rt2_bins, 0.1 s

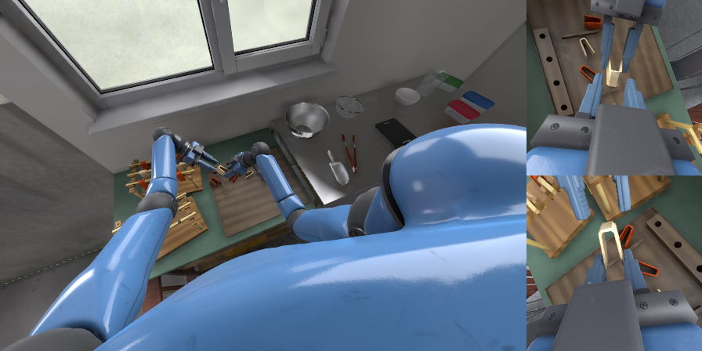R 561 -36 160, 25 67 -70, 89 -44 -10, 29. L 592 15 208, -38 -60 -71, -89 44 11, 34. Base. Camera 92 -26 877, 47 -19 -86, -38 -92 0

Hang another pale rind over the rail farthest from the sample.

0 128 128 128 128 128 128 183 128 127 127 128 128 128 162 128 128 128
